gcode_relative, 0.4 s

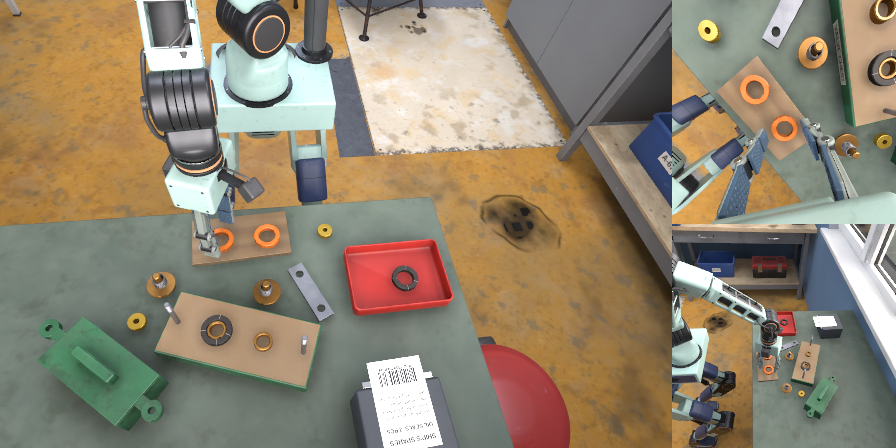R 406 -79 46, 0 0 -100, 95 -33 0, 58. Base. Camera 798 14 660, -53 15 -84, 13 99 9

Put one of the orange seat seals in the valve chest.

G91 G1 X-0.2 Y0.0 Z-10.5
